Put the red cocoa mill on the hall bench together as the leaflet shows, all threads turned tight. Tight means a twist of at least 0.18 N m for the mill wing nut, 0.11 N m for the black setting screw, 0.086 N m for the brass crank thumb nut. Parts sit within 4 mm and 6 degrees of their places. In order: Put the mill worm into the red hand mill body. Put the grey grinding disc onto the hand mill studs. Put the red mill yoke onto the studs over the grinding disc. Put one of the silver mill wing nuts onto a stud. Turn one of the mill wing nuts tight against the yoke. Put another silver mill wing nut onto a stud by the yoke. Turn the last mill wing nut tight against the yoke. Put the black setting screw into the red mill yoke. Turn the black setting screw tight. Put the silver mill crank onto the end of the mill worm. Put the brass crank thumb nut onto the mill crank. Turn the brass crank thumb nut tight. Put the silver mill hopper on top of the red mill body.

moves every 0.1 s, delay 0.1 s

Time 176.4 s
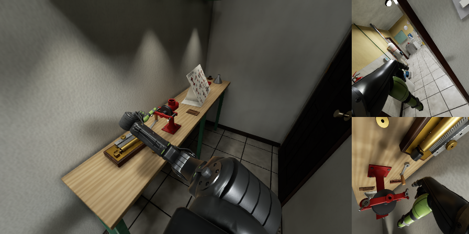C534 R465603418553499585446577535072t515488623i516606624m506543574r490540566l479539560e509608333 L346562221460588523576547455072t515513623i515394624m506457574r490460566l478461559e404578141 E440534

hold
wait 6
R501499501
R503500506
R506499511
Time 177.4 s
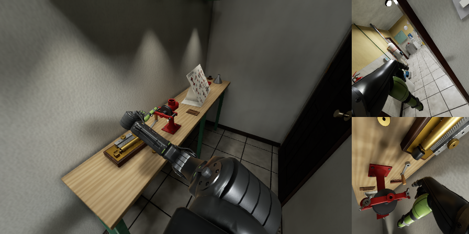C534 R465603418553499584446577535072t515488623i516606624m506543574r490540566l479539560e509608334 L346562221459588523576547455072t515513623i515394624m506457574r490460566l478461559e404578141 E440534

R504495512
R500489510
R499483505
R501480500
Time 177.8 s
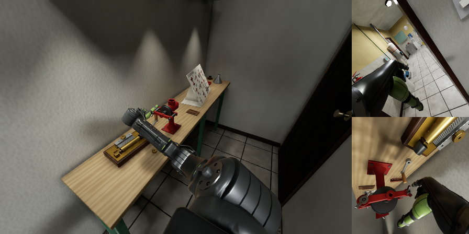C534 R466601423554499584446577535072t515488623i516606624m506543574r490540566l479539560e509606336 L346562221459588523576547455072t515513623i515394624m506457574r490460566l478461559e403578141 E440534

R508482495
R513485492
R515490491
R514493491
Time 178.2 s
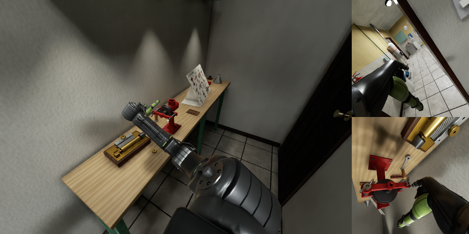C534 R469594422553499585446576535072t515488623i516606624m506543574r490540566l479539560e510604337 L346562221460588524576547455072t515513623i515394624m506457574r490460566l478461559e404578141 E440534

R513499492
R513504493i500498501
R511508494
R508512495
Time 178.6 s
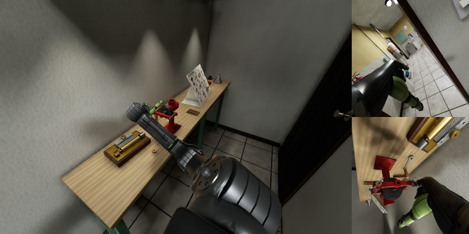C534 R475594418553499585446576535072t515488623i514606623m506543574r490540566l479539560e517607336 L346562221460588523576547455072t515513623i515394624m506457574r490460566l478461559e404578141 E440534

R504514498i503499501
R500516501
R496516503i503502499
R492515505i502504499
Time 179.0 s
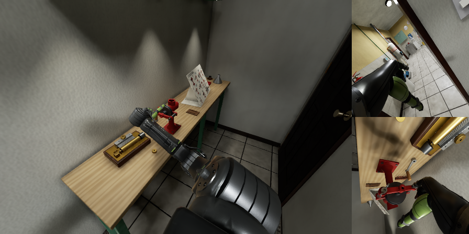C534 R475599418554499584446576535070t515488623i515602625m506543574r490540566l479539560e518609335 L346562221459588524576547455072t515513623i515394624m506457574r490460566l478461559e403578141 E440534

R483509510i501507498
R477499514
R482483511i499502499
R492473504i499499500
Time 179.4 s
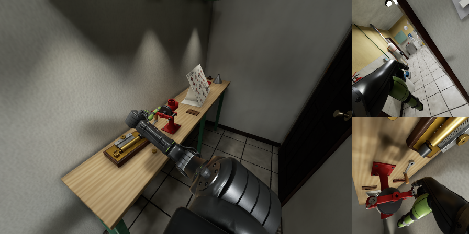C534 R469603422554499584446577535072t515488623i517607623m506543574r490540566l479539560e511607335 L346562221459588523576547455072t515513623i515394624m506457574r490460566l478461559e403578141 E440534

R504475497i499499500
R512483492i499500500
R515489491
R515493492
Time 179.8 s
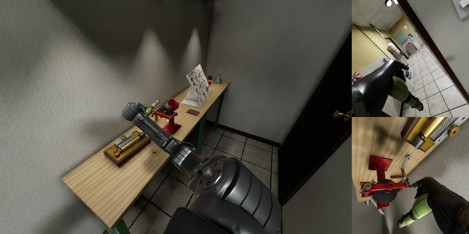C534 R469594421553499585446577535071t515488623i516603625m506543574r490540566l479539560e510604337 L346562221459588524576547455072t515513623i515394624m506457574r490460566l478461559e404578141 E440534

R514498492e509507496
R513504493
R511509494
R508512496
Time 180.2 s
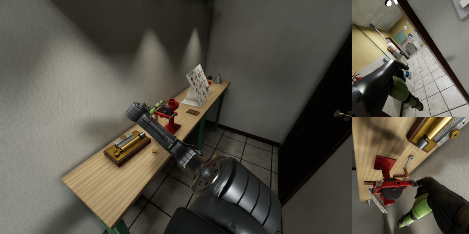C534 R475593418553499585446576535072t515488623i514606623m506543574r490540566l479539560e516607335 L346562221460588523576547455072t515513623i515394624m506457574r490460566l478461559e404578141 E440534

R503514498i503500500
R499516500i503501500
R495517503i503503499
R492515505i502506498
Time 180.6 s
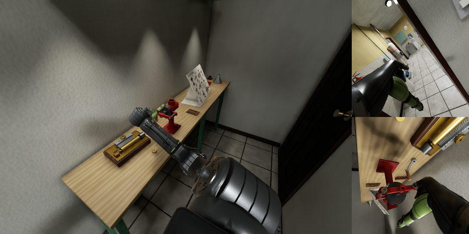C534 R475598418554499584446576535069t515488623i515601625m506543574r490540566l479539560e517609334 L346562221459588524576547455072t515513623i515394624m506457574r490460566l478461559e403578141 E440534

R484508510i501508497
R478498514
R481483511i498507497
R491473504i498507497
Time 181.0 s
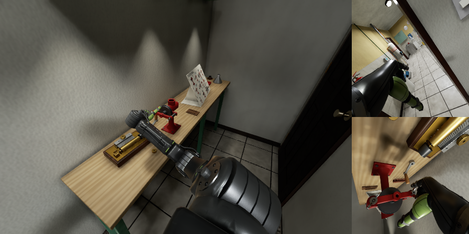C534 R468602422554499584446577535071t515488623i518603625m506543574r490540566l479539560e509606335 L346562221459588523576547455072t515513623i515394624m506457574r490460566l478461559e403578141 E440534

R504474498i497506497
R513481493
R516490491i499503499
R515495491i500502499
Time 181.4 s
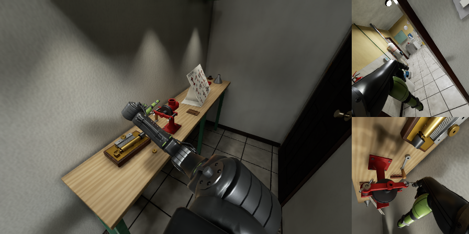C534 R469593422554499584446576535072t515488623i515606623m506543574r490540566l479539560e510604337 L346562221460588524576547455072t515513623i515394624m506457574r490460566l478461559e404578141 E440534

R513499492i501500500
R511504493
R509509494
R507510496i500502499
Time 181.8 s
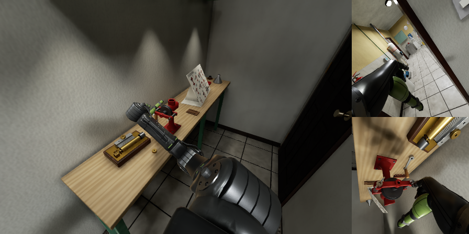C534 R474593418553499585446577535071t515488623i515604624m506543574r490540566l479539560e515606336 L346562221459588523576547455072t515513623i515394624m506457574r490460566l478461559e403578141 E440534

R505506498
R502502499
Ri500505498
Ri500506498
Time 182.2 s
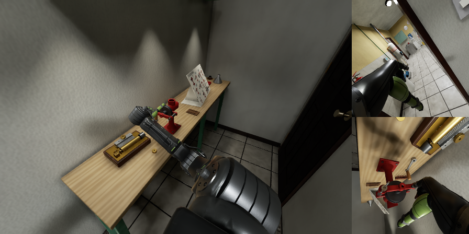C534 R476596417554499584446576535069t515488623i515601625m506543574r490540566l479539560e517608335 L346562221459588523576547455072t515513623i515394624m506457574r490460566l478461559e403578141 E440534

R500500499i500507497
R500506500i500508497
R498512501i500508497
R496515502500501500500
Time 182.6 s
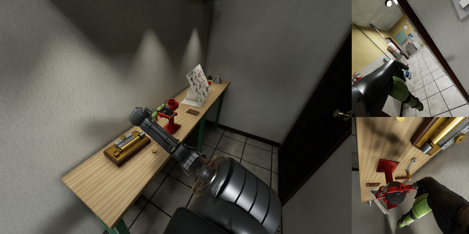C534 R476598418554499584446576535070t515488623i515602625m506543574r490540566l479539560e517608335 L346562221459588524576547455072t515513623i515394624m506457574r490460566l478461559e403578141 E440534

R493515504i501509497
R484509510i500507497
R478498514i500503499
R482484511i500497501
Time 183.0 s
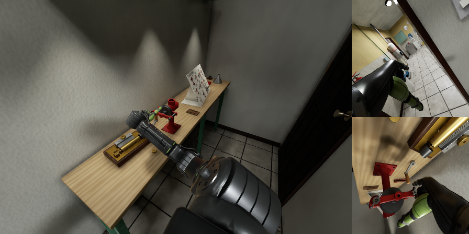C534 R470603421554499584447577536074t515488623i515611622m506543574r490540566l479539560e514609334 L346562221459588523576547455072t515513623i515394624m506457574r490460566l478461559e403578141 E440534

R492474504i500495502
R504475497500499500500
R513482493
R515489492
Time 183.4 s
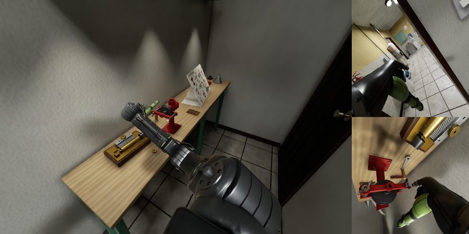C534 R469593421554499584446577535072t515488623i515606623m506543574r490540566l479539560e510604337 L346562221459588524576547455072t515513623i515394624m506457574r490460566l478461559e404578141 E440534

R514494492
R513499492
R513503492i501497501
R511508493
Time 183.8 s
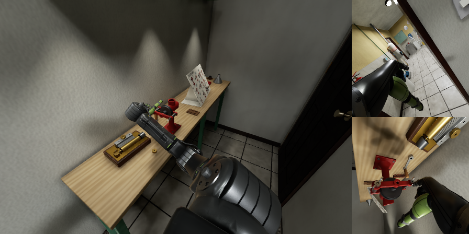C534 R473593419554499584446576535073t515488623i514608623m506543574r490540566l479539560e514606336 L346562221460588523576547455072t515513623i515394624m506457574r490460566l478461559e404578141 E440534

R508512495
R504514499
R500516501e498506494
R496516503i502502500
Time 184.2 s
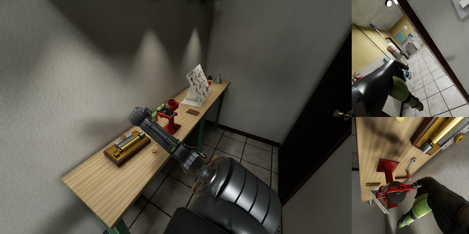C534 R476598417554499584446576536070t515488623i515603624m506543574r490540566l479539560e517608335 L346562221459588524576547455072t515513623i515394624m506457574r490460566l478461559e403578141 E440534

R492515505i502503499
R483509510i501505498
R477499514
R481483511
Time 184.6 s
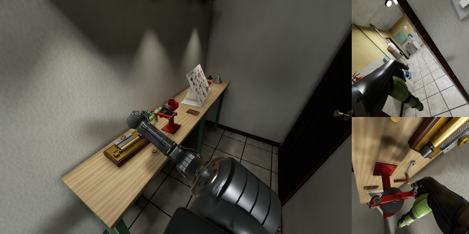C534 R470603421554499584447577535070t515488623i518603625m506543574r490540566l479539560e513609333 L346562221459588523576547455072t515513623i515394624m506457574r490460566l478461559e403578141 E440534

R492472505i498505498
R504473498
R513482493i498504498
R516490491i499502499
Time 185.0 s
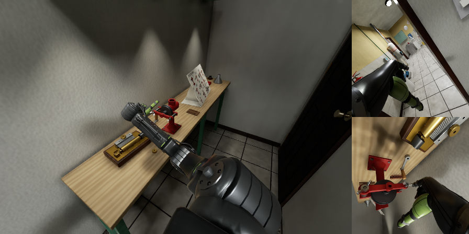C534 R468594422554499584446576535072t515488623i515607623m506543574r490540566l479539560e508604337 L347562221460588523576547455072t515513623i515394624m506457574r490460566l478461559e404578141 E440534

R515495491
R514499492i501501500
R512504492i501500500
R509509494
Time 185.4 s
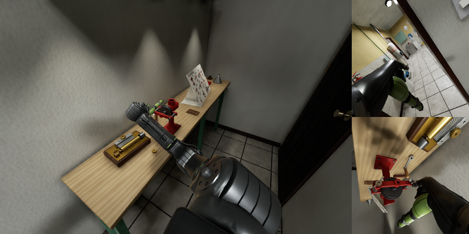C534 R474593419554499584446576535072t515488623i515606624m506543574r490540566l479539560e513606336 L346562221459588523576547455072t515513623i515394624m506457574r490460566l478461559e403578141 E440534

R506511496
R503513498
R500514500i500501500
R496516503
